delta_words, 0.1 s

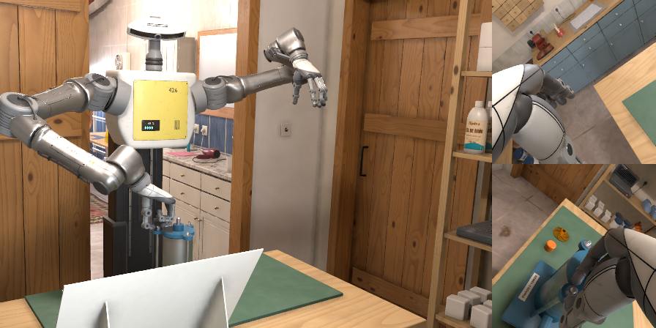R -238 443 1475, 0 100 0, 83 0 56, 7, tips 17 34 122, 18 68 124, 7 47 80, -11 43 71. L 202 73 1779, 0 100 0, -56 0 83, 104, tips 9 10 133, 25 -112 135, 7 -113 135, -11 -113 131. Base. Camera 626, 1 16 99, 100 -4 0

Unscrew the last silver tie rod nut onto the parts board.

R right 0 close 2t500503500i501497500m500500500r500500500 L right 0 tipaway 0 B500500500
